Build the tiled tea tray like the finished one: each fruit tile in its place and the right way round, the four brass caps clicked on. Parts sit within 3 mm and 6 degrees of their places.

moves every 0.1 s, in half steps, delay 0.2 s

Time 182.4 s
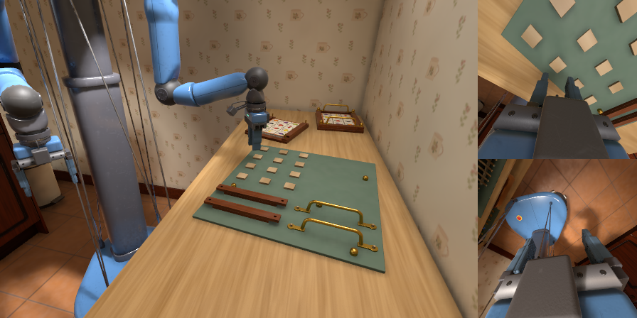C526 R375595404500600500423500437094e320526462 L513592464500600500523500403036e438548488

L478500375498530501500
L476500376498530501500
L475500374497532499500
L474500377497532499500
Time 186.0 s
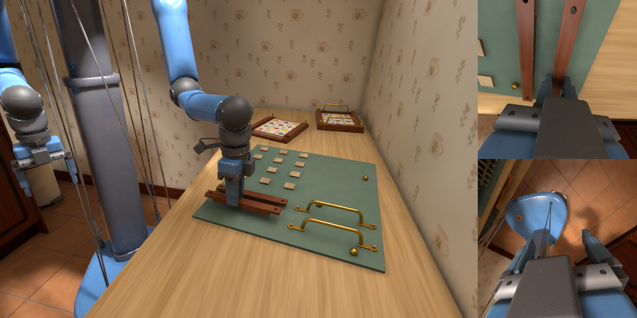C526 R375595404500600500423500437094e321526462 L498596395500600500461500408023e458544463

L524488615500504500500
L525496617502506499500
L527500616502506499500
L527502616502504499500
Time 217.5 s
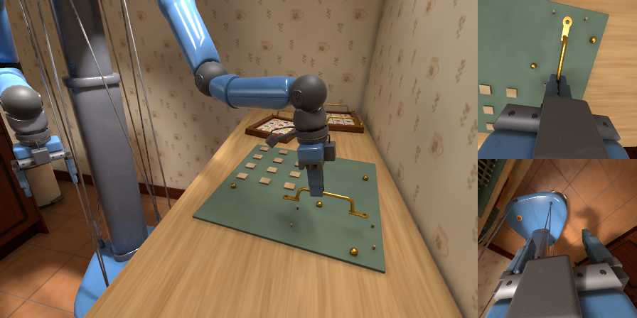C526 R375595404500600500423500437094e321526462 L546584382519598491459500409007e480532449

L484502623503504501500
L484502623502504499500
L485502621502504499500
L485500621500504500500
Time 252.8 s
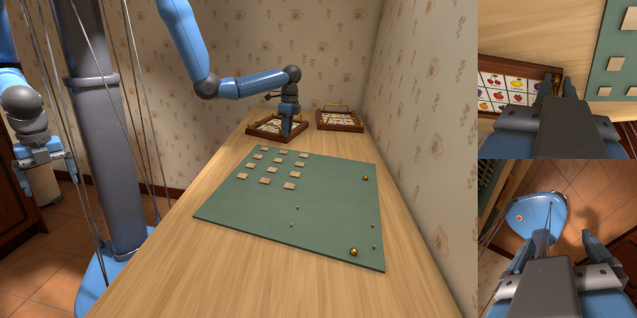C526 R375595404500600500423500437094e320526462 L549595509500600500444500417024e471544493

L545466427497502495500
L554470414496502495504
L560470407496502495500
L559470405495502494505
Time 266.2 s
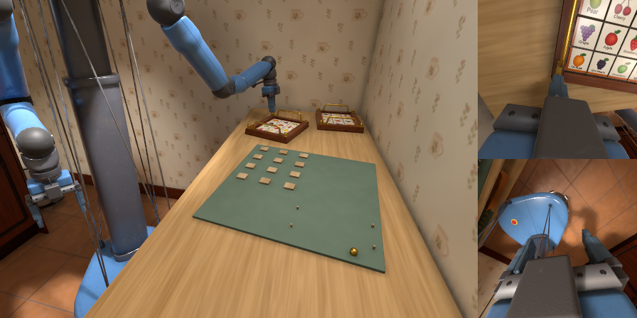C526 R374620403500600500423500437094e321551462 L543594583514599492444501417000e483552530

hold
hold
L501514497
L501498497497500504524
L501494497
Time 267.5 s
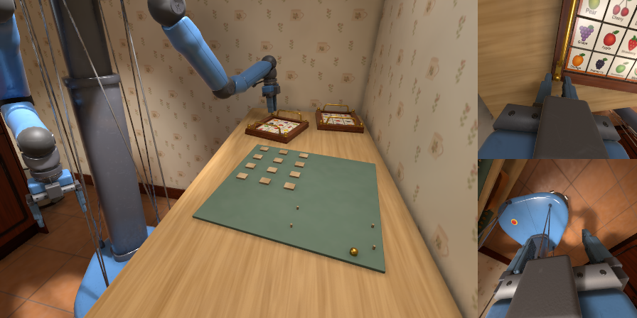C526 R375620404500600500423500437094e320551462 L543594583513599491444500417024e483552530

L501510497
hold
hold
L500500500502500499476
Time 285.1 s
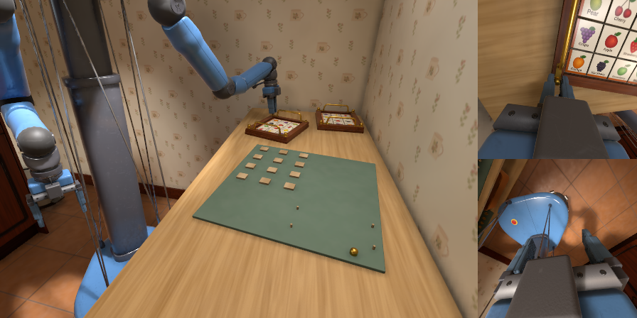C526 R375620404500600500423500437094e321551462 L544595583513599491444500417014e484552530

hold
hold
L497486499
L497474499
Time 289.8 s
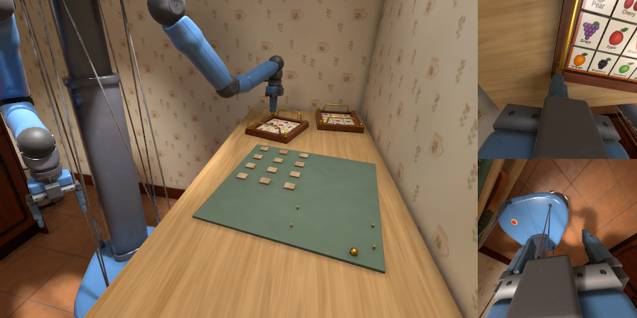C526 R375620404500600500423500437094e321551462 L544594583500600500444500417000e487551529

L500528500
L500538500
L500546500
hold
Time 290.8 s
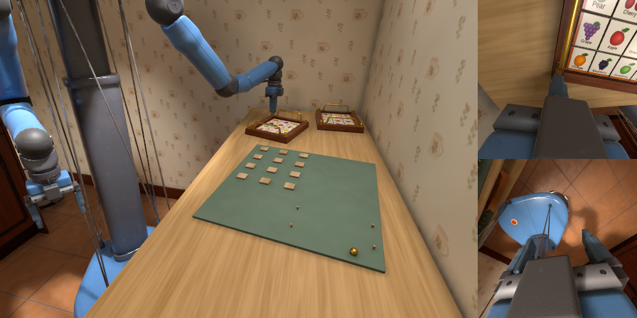C526 R374620403501600500423501437094e321551462 L544594583501600501444501417000e488551529

hold
hold
hold
hold
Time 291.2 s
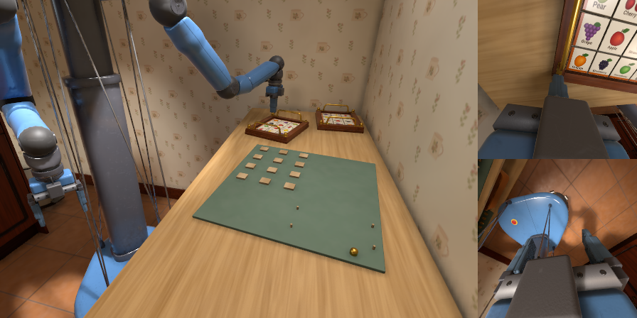C526 R375620404500600500423500437094e321551462 L544594583500600500444500417003e487551528

hold
L501512502
L500518500
L500516500
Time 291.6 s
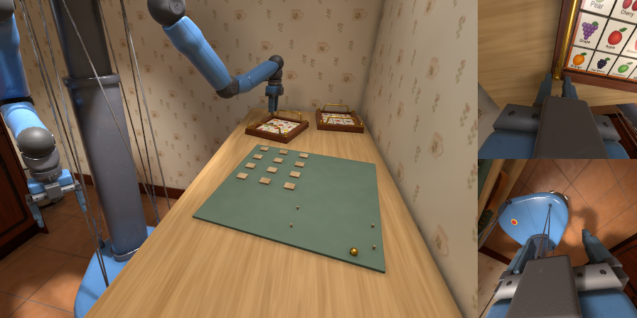C526 R375620404500600500423500437094e320551462 L544593583500600500444500417024e487551528

L500508500
L500504500
hold
L500502500500500500476
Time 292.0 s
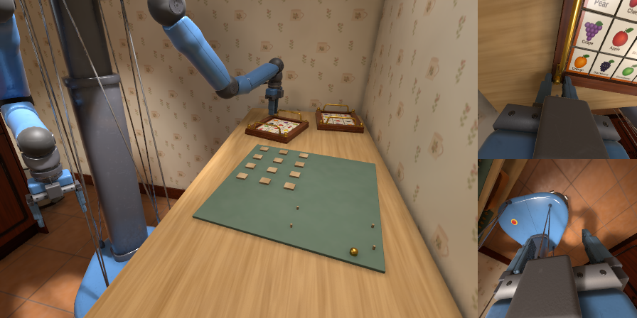C526 R375620404500600500423500437094e321551462 L544596583500600500444500417024e487552528

hold
hold
hold
hold
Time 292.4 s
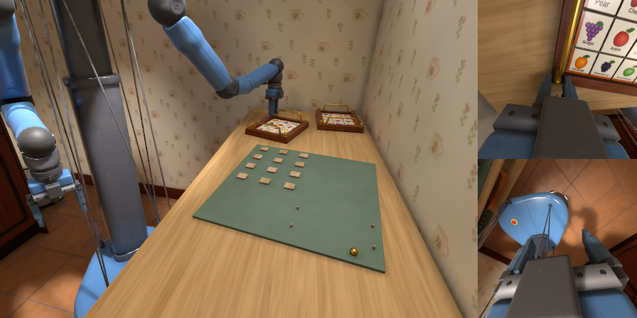C526 R375620404500600500423500437094e321551462 L544597583500600500444500417024e487552528

hold
L500498500
hold
L500496500
hold
hold
L499494498
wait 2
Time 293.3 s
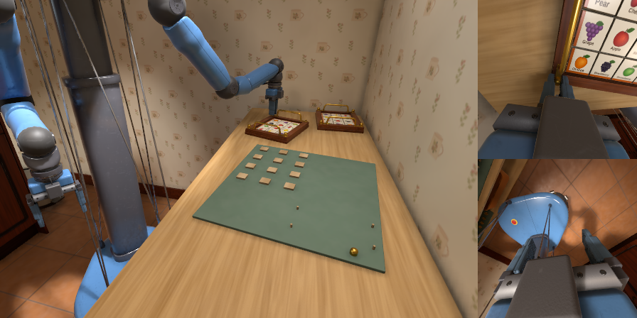C526 R375620404500600500423500437094e321551462 L544597583500600500444500417014e487552528

L500494500500500500510
hold
hold
hold
hold
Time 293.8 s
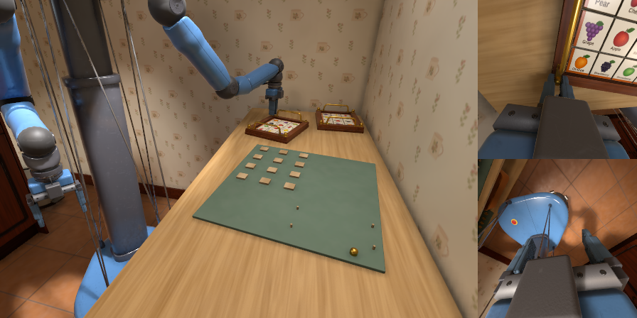C526 R375620404500600500423500437094e321551462 L544597583500600500444500417017e487552528

hold
L501494497495500494500
L505482496487500482500
L505466496481500474500
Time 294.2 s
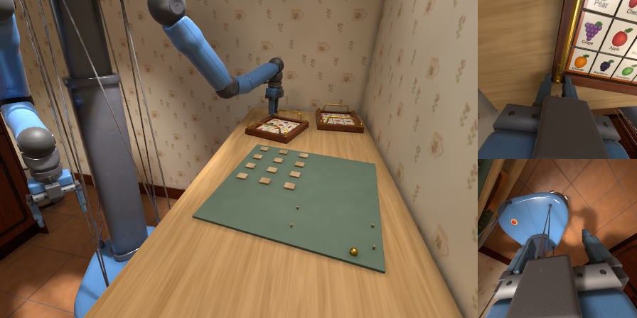C526 R375620404500600500423500437094e321551462 L544596583501600500444500417024e487551528

L506450495479500470500
L510446489481500469500
L514458473479500470500
L519478451482502477500
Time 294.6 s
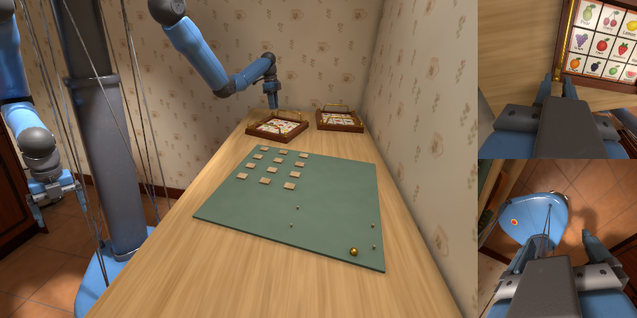C526 R375620404500600500423500437094e321551462 L545587582521597487444500417024e483552531

L524490422492502488500
L532498396498502496504
L533500380
L533500375500500500505
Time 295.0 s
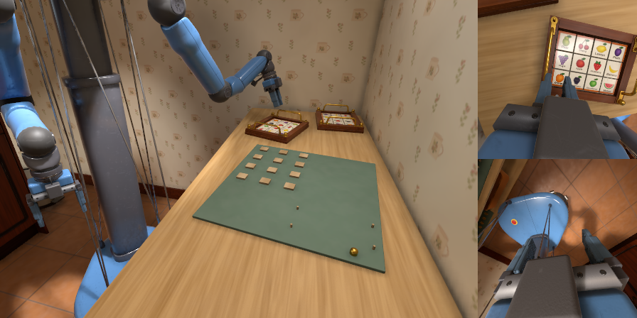C526 R375620404500600500423500437094e320551462 L550583568533592478444500417024e480556528

L531500374
L529500375497502499500
L527498376
L525498377
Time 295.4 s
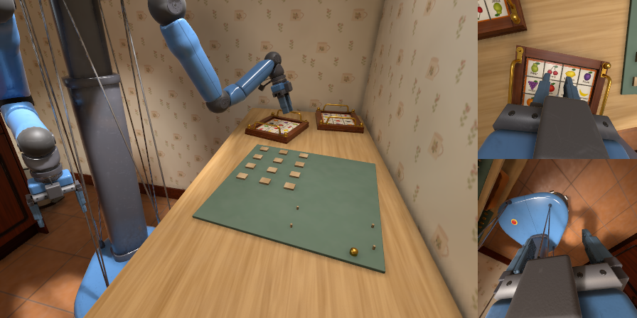C526 R375620404500600500423500437094e320551462 L557583541533592478443501418029e479562513

L524500375
L522500374500502500500
L520500375
L519498378
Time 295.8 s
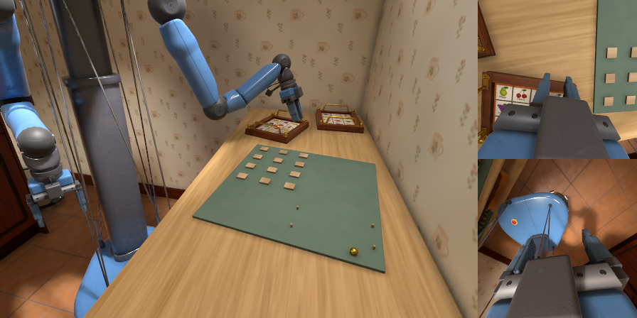C526 R375620404500600500423500437094e320551462 L562583513533591477443500418029e478566502

L517498379
L514498378
L512500377498502501500
L510500378
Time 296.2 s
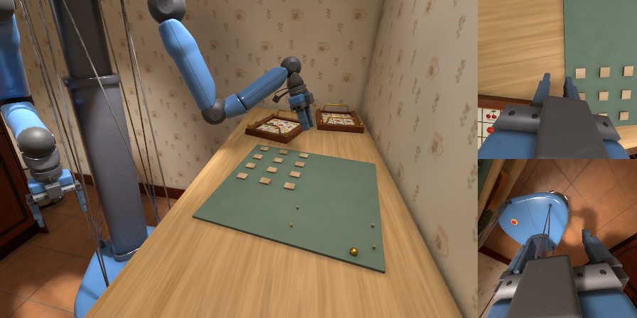C526 R375620404500600500423500437094e320551462 L566583486533592477442500418029e477567492

L508498378499502498500
L506498379499502498500
L505498380
L502498379500502500500
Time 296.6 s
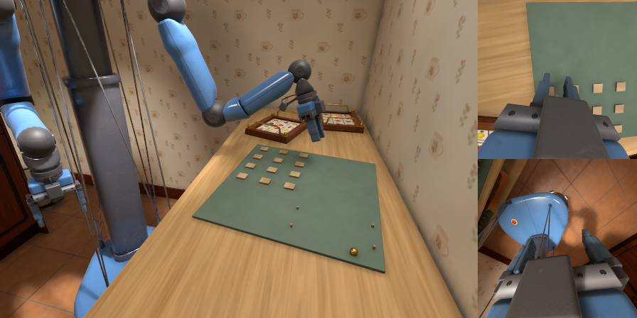C526 R375620404500600500423500437094e320551462 L569583459533591477441500419029e479567483

L500498380
L500500380
L498500381498502501500
L496498380
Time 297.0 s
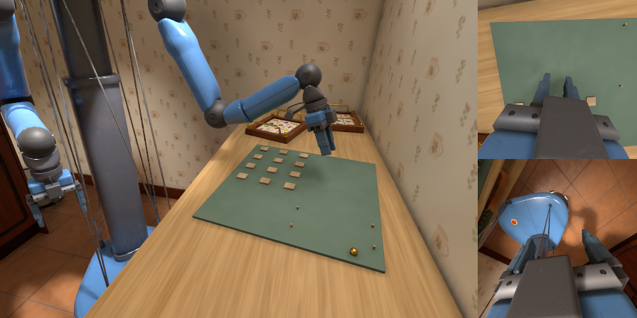C526 R375620404500600500423500437094e320551462 L569583433533592477441501419029e482564473

L494498381
L491498380
L489498381499502498500
L487498384
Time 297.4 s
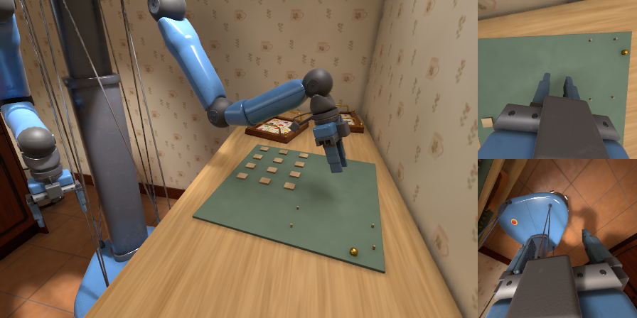C526 R375620404500600500423500437094e320551462 L568583406532592476440500420029e486559462

L486498383
L484502383
L482510384498502501500
L482520393
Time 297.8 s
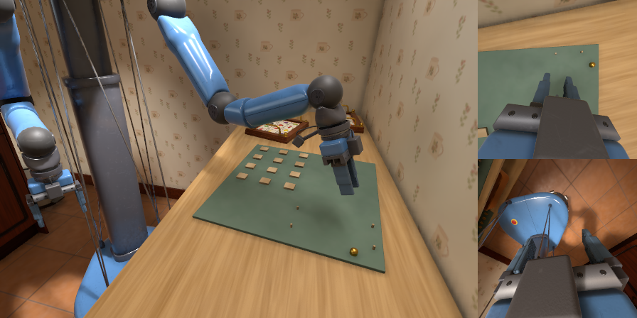C526 R375620404500600500423500437094e320551462 L565583380532591476440500420029e489552448

L484532406500502500500
L487534431
L492526460
L497514484
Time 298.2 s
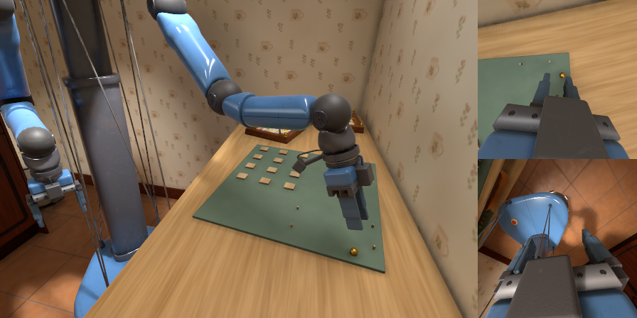C526 R375620404500600500423500437094e320551462 L561588357532592476439500421029e491540434

hold
L501500502
hold
hold
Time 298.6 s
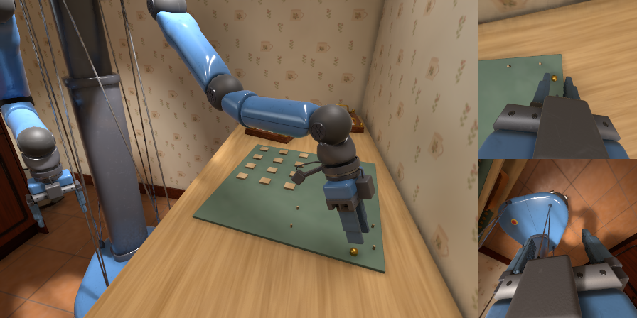C526 R375620404500600500423500437094e321551462 L560591354532592475439500421029e491536430

L504516500
L509534500
L507542501
L504540500
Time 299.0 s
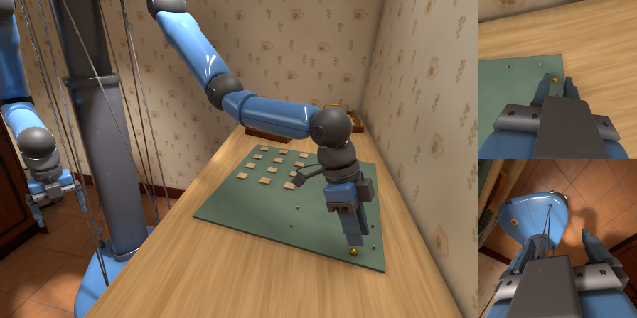C526 R375620404500600500423500437094e321551462 L561594354532592475439500421029e491536430

L503532501
L500518500
hold
L500500500
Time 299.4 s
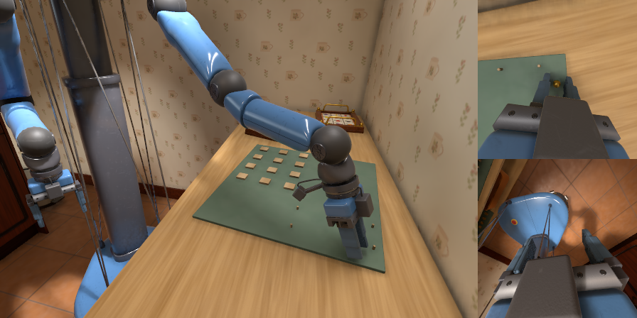C526 R375620404500600500423500437094e321551462 L562601354532592475439500421029e493533429

L501500502500500500470
hold
hold
hold
hold
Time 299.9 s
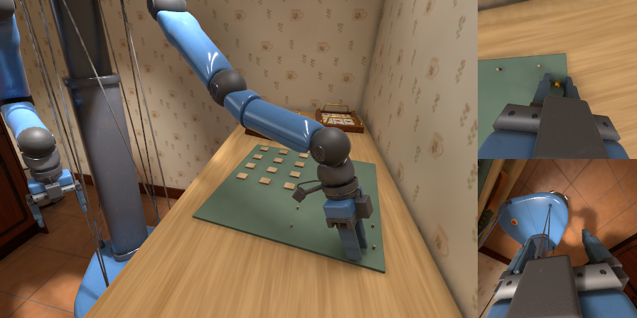C526 R375620404500600500423500437094e321551462 L562602354532591475439500421029e493533429

hold
hold
hold
L499488503
L501476511
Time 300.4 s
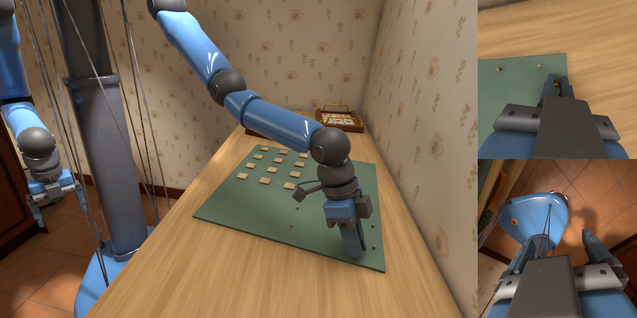C526 R375620404500600500423500437094e321551462 L562602354532592475439500421015e493533429

L504460536
L506452564
L510460591
L512474608500498500500
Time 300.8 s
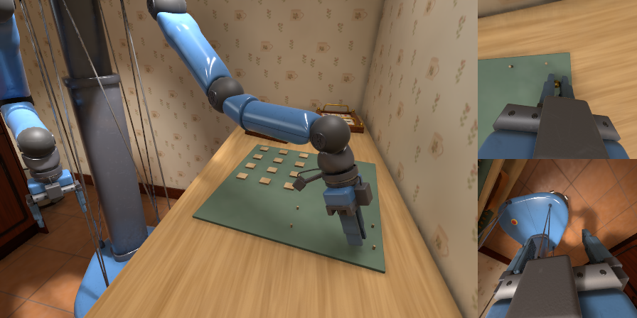C526 R375620404500600500423500437094e321551462 L563596359532591475439500421015e492538432

L512488616
L513498618
L513502620
L513500620500498500500
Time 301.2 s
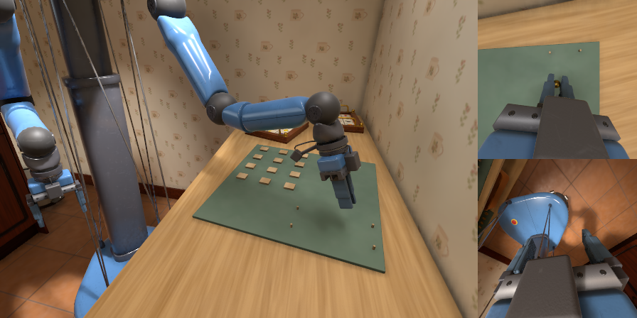C526 R375620404500600500423500437094e321551462 L565590383532591475439500421015e488552447

L513500620
L512500623502498499500
L512502621
L513502618
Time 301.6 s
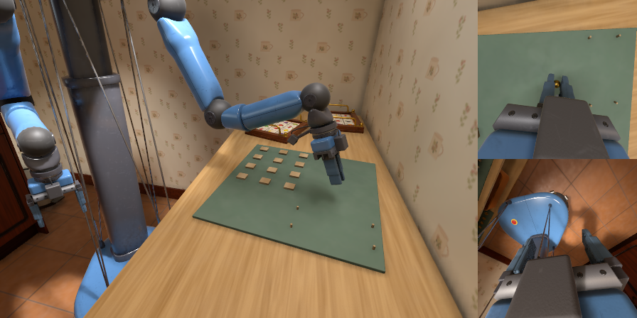C526 R375620404500600500423500437094e321551462 L568591409533591475440500420015e484561462

L513500618501498502500
L513498618
L513500618
L513500618
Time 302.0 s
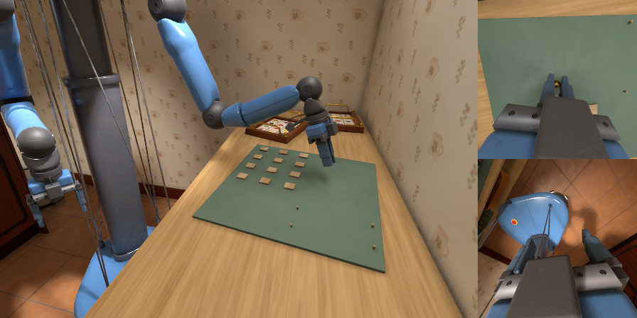C526 R375620404500600500423500437094e321551462 L570591435532591476441500420015e481565473

L513500618502498499500
L513500618
L513500618500498500500
L513500618
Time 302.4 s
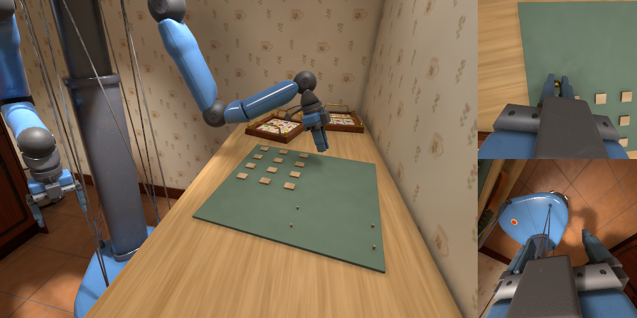C526 R375620404500600500423500437094e321551462 L573591461533591476441500419015e480566482

L513500618
L512500616502498499500
L513500618
L513498618
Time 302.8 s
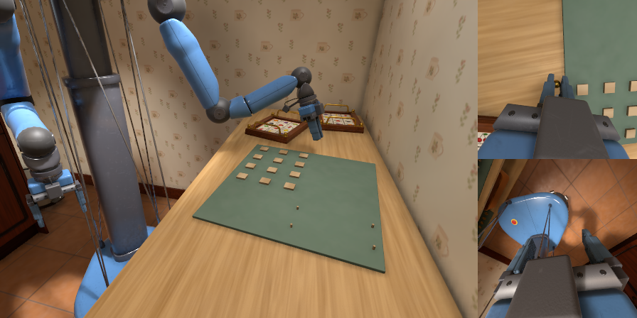C526 R375620404500600500423500437094e321551462 L576591488533591476442500419015e482565491

L511498619501498502500
L512500616
L512500616
L513498618502498499500
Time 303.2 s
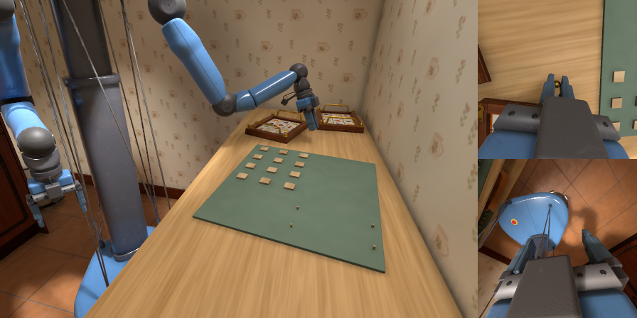C526 R375620404500600500423500437094e321551462 L578591514533591477443500418015e486562501

L513498618
L511500615
L509502602500498500500
L508506585
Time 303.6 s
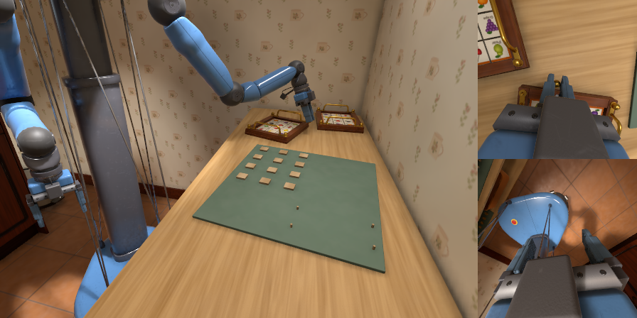C526 R375620404500600500423500437094e321551462 L581591540533592477443500418015e493555513

L505506557
L503504530
L501502511
hold
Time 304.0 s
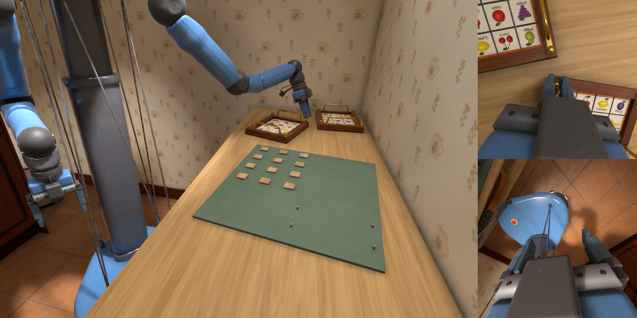C526 R375620404500600500423500437094e321551462 L582592556533591477444500417015e497547524

hold
hold
L500504500
L502508499
L502510499
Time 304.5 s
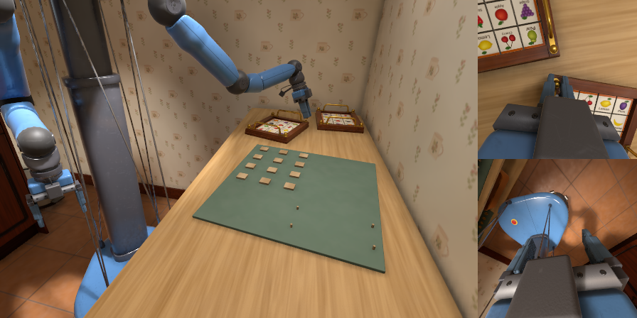C526 R375620404500600500423500437094e321551462 L582592557533592477444500417015e498546524

L500508500
L500508500
L499510498
hold
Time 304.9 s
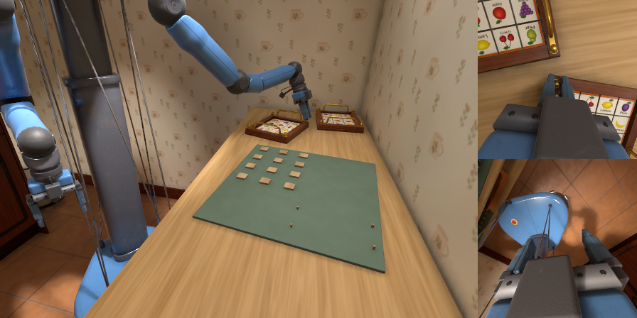C526 R375620404500600500423500437094e321551462 L583594557533591477444500417015e498546524

hold
L500500500
hold
hold
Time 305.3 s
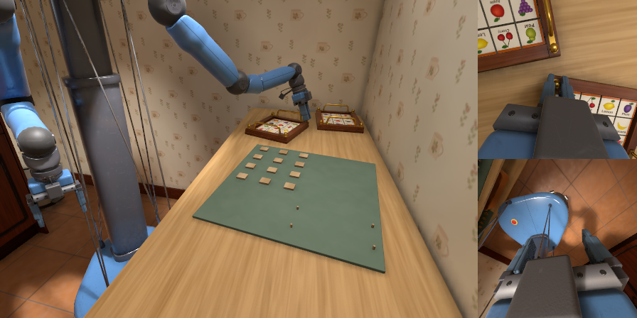C526 R375620404500600500423500437094e321551462 L582595557533592477444500417015e497546524

L500500500500500500510
hold
hold
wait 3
L500498500501500502500
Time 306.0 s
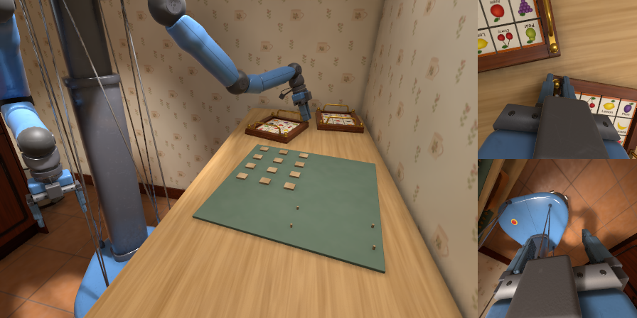C526 R375620404500600500423500437094e321551462 L582596557533592477444500417025e498546524

L498496501506500508500
L496494502513500518500
L495490503522500532500
L495488503529500542500
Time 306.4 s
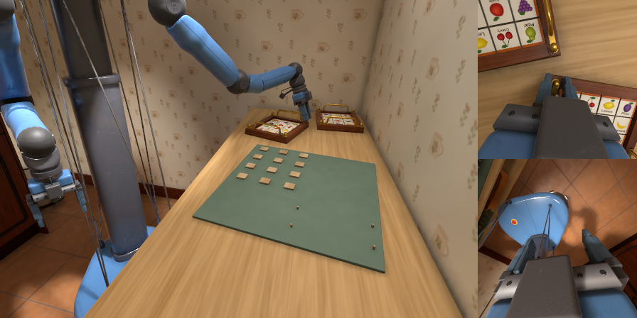C526 R375620404500600500423500437094e321551462 L582595557531593479444500417025e498546524

L495488503524500537500
L496492502517500525475
L497496504509500514500
L498498501
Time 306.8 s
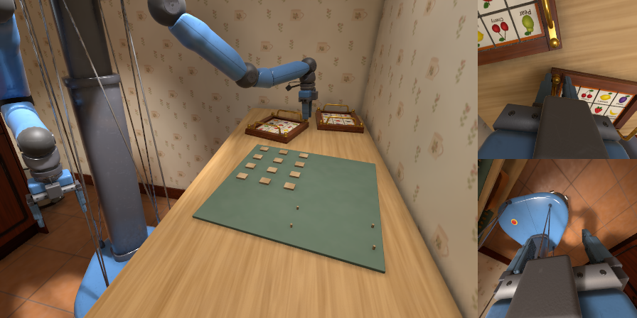C526 R375620404500600500423500437094e321551462 L581593557506600496444500417025e508538521

hold
hold
hold
hold
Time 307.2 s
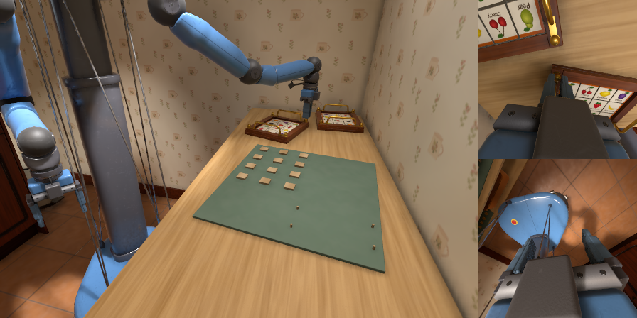C526 R375620404500600500423500437094e321551462 L581593558500600500444500417006e510536521

L500504500
L500508500
L500508500
L500506500
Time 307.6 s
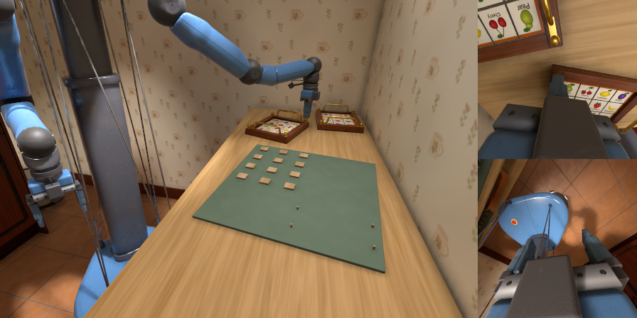C526 R375620404500600500423500437094e321551462 L581593558500600500444500417000e510536521

L500508500
hold
hold
L500518500
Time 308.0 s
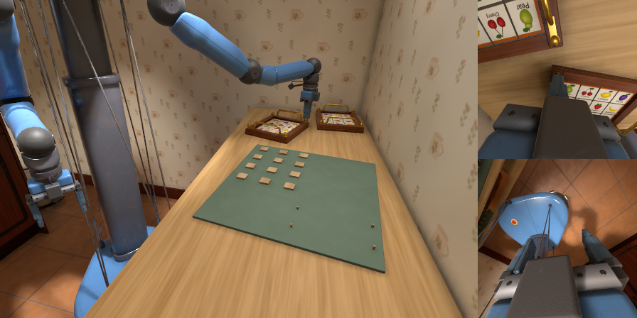C526 R375620404500600500423500437094e321551462 L581594558500600500444500417000e510535521

L500528500
L500538500
L500546500
L500546500
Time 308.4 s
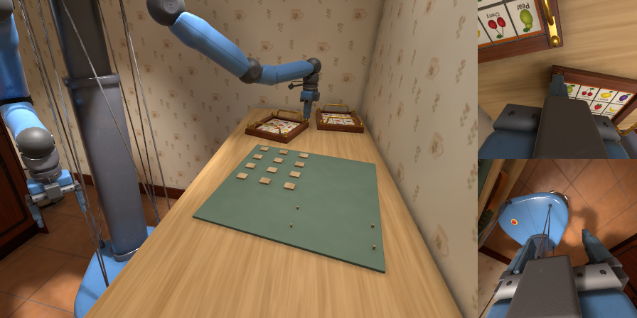C526 R374620404500600500423500437094e321551462 L581594558501600500444500417000e510535521

hold
hold
L500520500
L500500500499500503524
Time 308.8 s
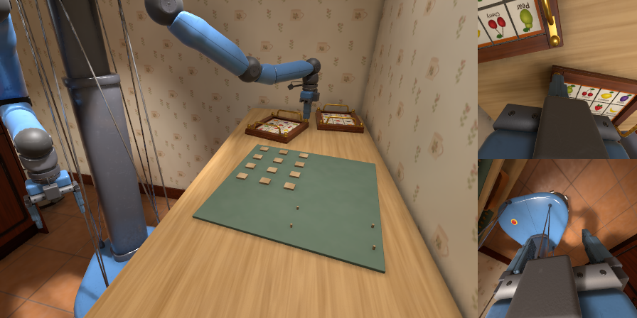C526 R374620403501600500423501437094e320551462 L581594558501600500444501417000e511534521

L500494500
hold
hold
hold
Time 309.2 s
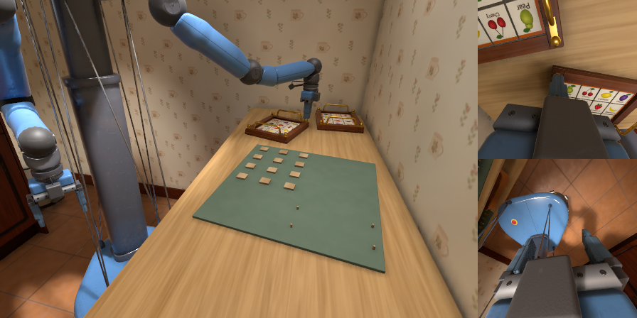C526 R375620404500600500423500437094e321551462 L581594558499600500444499417000e510536521

hold
L503504501
L501512502
L500518500
